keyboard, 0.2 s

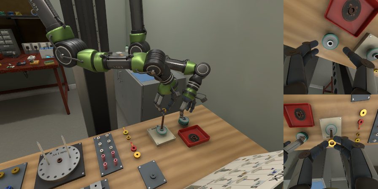R 117 381 522, 0 100 0, -91 0 -42, 11, tips 0 -14 146, 12 15 146, -12 15 146. L 257 473 617, 0 100 0, -71 0 -70, 64, tips 0 41 146, 12 -40 147, -12 -39 146. Base. Camera 561, 1 51 86, 100 -3 0

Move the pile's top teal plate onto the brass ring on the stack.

R> d1 f10 x11
